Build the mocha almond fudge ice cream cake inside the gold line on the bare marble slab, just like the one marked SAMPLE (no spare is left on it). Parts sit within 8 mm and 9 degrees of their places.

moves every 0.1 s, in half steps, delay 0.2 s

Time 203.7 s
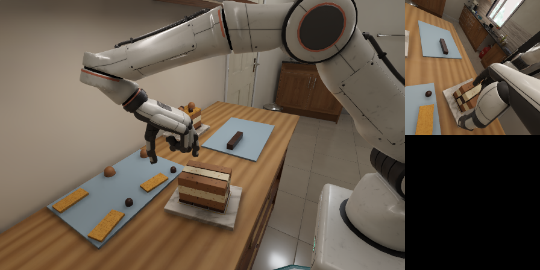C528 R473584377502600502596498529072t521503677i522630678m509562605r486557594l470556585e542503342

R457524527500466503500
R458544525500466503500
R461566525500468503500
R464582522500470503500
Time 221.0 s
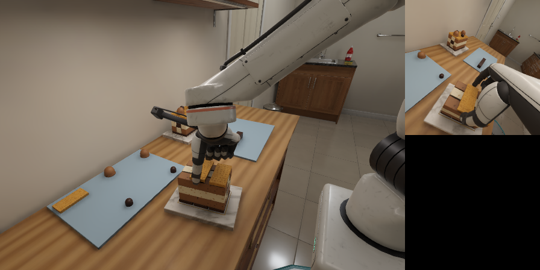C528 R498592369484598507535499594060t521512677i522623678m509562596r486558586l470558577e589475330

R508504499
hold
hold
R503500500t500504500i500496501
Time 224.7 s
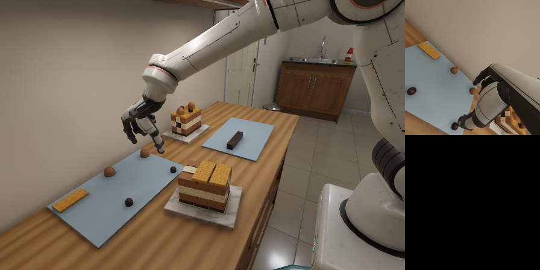C528 R444590401509598518411500545072t522503677i522631678m509562605r486557593l470555584e560488347

R456514490507464501500
R455514489509462502500
R456514484509462502500
R456514481507462501500
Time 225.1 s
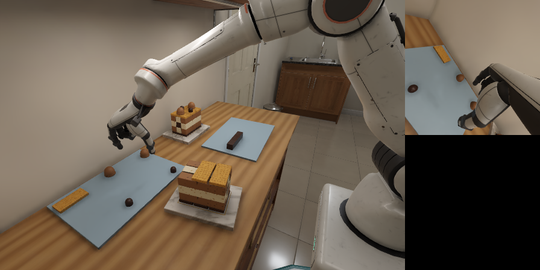C528 R434594400505596527402500519072t522503677i522631678m509562605r486557593l470555584e554493349

R457514480506464502500
R457514477507464504500
R459514474507464504500
R459516471507462504500
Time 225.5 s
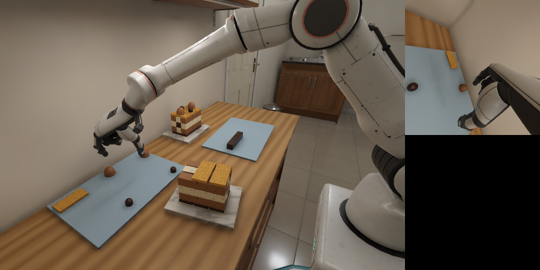C528 R424597397497594533400500490072t522503677i522631678m509562605r486557593l470555584e549498351

R457514470506462505500
R457514467506462505500
R458514463506464508500
R458516460505464507500
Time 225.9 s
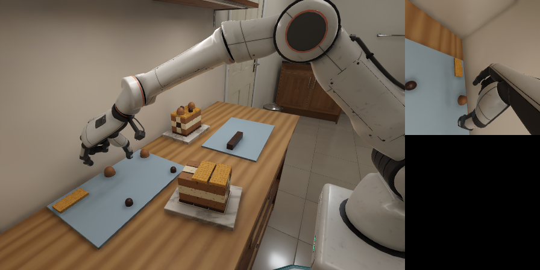C528 R413600391485592537407500463072t522503677i522631678m509562605r486557593l470555584e543504352

R459514458505462507500
R458516457505462507500
R459522456505464507500
R459528453504462508500
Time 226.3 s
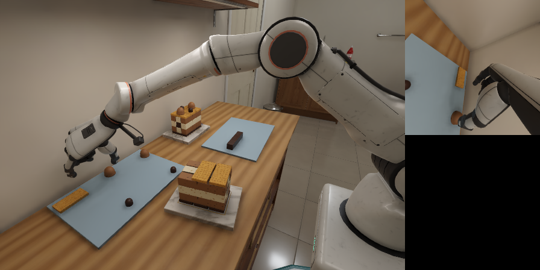C528 R403603383471588537421500438072t522503677i522631678m509562605r486557593l470555584e537512353

R460534451504464508500
R464536455504468508500
R475528464502476507500
R485518477499484504500
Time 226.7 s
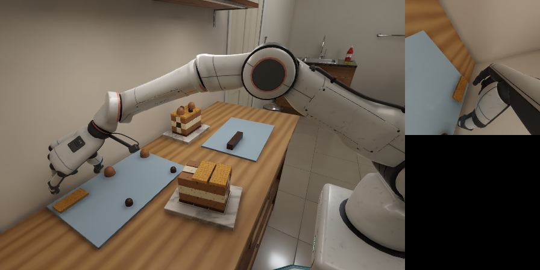C528 R392609373458585531440500420072t522503677i522631678m509562605r486557593l470555584e530524353

R495506488497492503500
hold
hold
hold
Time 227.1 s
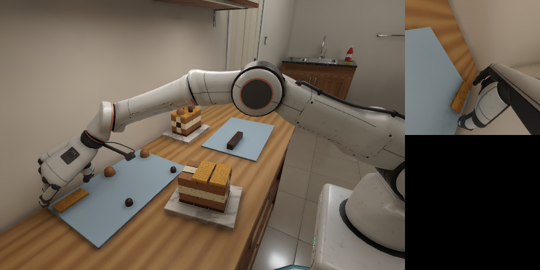C528 R389613369453584527449499414072t522503677i522631678m509562605r486557593l470555584e528528354

R508512496
R515526491502502501500
R515528491
R509518495
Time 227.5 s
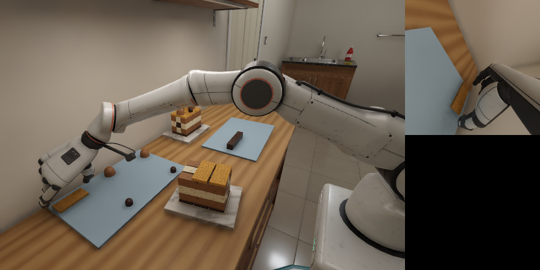C528 R390615368453584527449499414072t522503677i522631678m509562605r486557593l470555584e528527353

R506514499
R503510500
hold
Rt500500499
